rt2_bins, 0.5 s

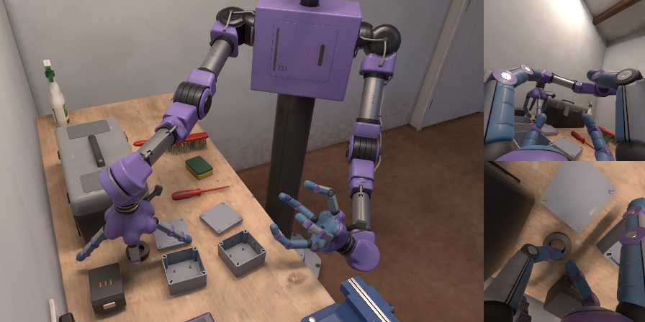R 767 -360 45, -8 -4 -100, 90 42 -9, 17, tips 0 -21 177, 141 0 162, 0 15 176, -140 0 163. L 641 38 177, 7 -81 58, -49 49 73, 124, tips 0 72 179, 72 0 178, 0 -71 179, -71 0 178. Camera 1412 18 887, -79 -12 -60, -19 98 4

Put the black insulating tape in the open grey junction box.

0 128 128 110 128 128 128 222 128 129 129 129 128 127 128 130 129 127 128 128 128 128 128 128 128 128 94 128 128 128 128 128 128 128 128 128 128 128 128
